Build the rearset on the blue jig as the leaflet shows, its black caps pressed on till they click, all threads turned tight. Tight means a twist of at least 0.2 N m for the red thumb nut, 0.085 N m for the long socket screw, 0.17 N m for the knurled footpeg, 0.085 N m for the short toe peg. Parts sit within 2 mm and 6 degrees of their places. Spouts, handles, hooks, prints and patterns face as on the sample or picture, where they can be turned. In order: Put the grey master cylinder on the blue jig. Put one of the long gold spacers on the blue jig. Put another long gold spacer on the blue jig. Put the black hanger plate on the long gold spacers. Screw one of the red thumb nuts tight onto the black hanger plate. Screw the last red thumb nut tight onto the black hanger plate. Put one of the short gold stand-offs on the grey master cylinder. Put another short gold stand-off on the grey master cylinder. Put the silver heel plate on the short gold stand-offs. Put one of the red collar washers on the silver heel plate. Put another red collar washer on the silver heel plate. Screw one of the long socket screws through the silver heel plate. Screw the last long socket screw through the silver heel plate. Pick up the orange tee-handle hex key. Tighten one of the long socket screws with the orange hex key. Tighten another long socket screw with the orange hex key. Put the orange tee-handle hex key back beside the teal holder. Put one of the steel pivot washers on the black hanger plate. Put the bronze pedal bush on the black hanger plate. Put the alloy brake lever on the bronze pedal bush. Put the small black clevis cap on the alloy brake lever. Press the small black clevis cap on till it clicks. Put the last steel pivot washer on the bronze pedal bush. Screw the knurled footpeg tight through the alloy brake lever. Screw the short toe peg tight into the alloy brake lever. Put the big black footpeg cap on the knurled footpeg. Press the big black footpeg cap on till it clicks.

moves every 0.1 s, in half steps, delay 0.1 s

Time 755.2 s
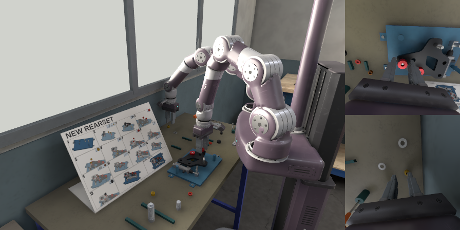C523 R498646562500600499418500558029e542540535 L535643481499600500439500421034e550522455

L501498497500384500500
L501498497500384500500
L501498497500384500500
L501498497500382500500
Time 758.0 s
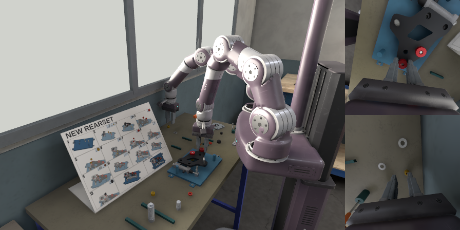C523 R498646562500600499418500558029e542540535 L535642481499600501410499543024e550522455

L501500497500616500500
L501500497500616500500
L501500497500618500500
L501500497500618500500
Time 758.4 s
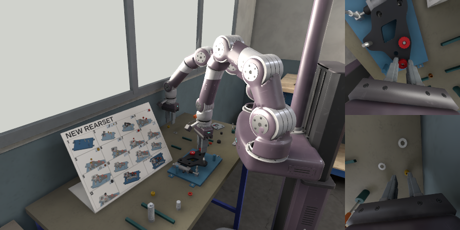C523 R498646562500600499418500558029e542540535 L535643481499600501475499597024e550522455

L501500497500616500500
L501500497500618500500
L501500497500590500500
L501500497500544500500
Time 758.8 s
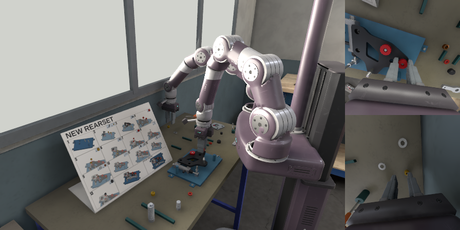C523 R498646562500600499418500558029e542540535 L535643481500600501559499581024e550522454

hold
hold
L501500497500500500510
hold
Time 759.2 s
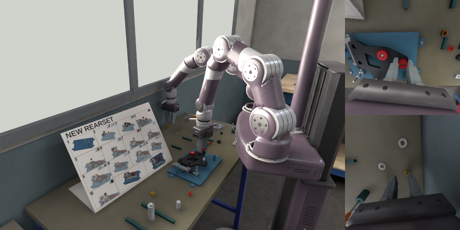C523 R498646562500600499418500558029e542540535 L535643481500600501573499568024e550522454

hold
hold
L502498499500492500500
L502498499500452500500
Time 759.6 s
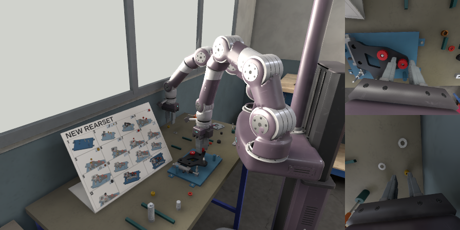C523 R498646562500600499418500558029e542540535 L535643480500600501573499569034e550522455

L499498498500408500500
L499498498500386500500
L501498497500384500500
L503498497498384501500
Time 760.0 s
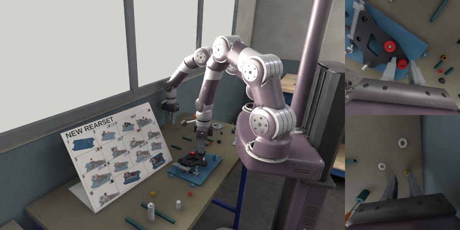C523 R498646562500600499418500558029e542540535 L535643481500600501514499599034e550522455

L501498497498384501500
L502498499500384500500
L501498497500382500500
L501500497500382500500
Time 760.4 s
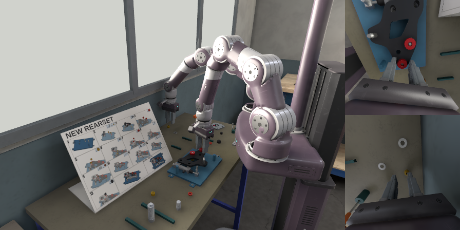C523 R498646562500600499418500558029e542540535 L535643481500600501434499575034e550522455

L501500497500382500500
L501498497500382500500
L501498497500384500500
L502498499500386500500
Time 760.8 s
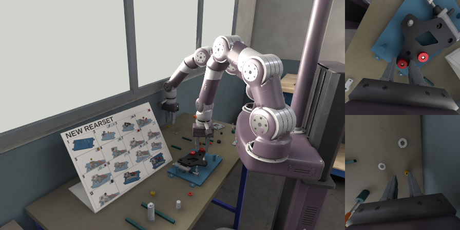C523 R498646562500600499418500558029e542540535 L535643481500600501400500496034e550522455

L502498499500384500500
L501498497500384500500
L501500497500384500500
L501500497500382500500
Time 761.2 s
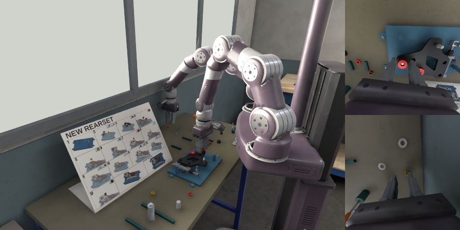C523 R498646562500600499418500558029e542540535 L535643481500600501438500421034e550522455

L501498497500384500500
L501498497500384500500
L501498497500384500500
L501498497500382500500
